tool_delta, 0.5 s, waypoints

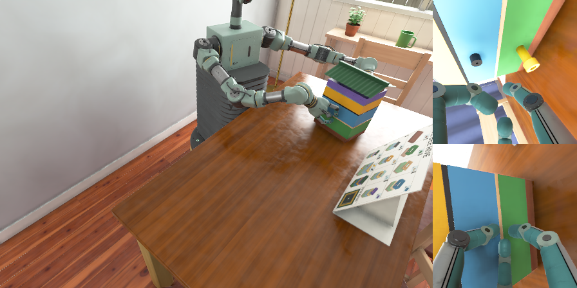R 561 704 971, 81 57 11, -58 77 28, 15, tips 0 -17 147, 13 7 146, -13 7 147. L 771 698 1112, -31 37 -88, -27 85 45, 12, tips 0 5 150, 16 -9 109, -16 -9 108. Base. Camera 807, 2 68 74, 100 -3 0

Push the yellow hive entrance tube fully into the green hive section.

R517545533501500501499t500502499i499500500m500500500 L476552525499499500497t500495497i500500500m500500500 B500500499
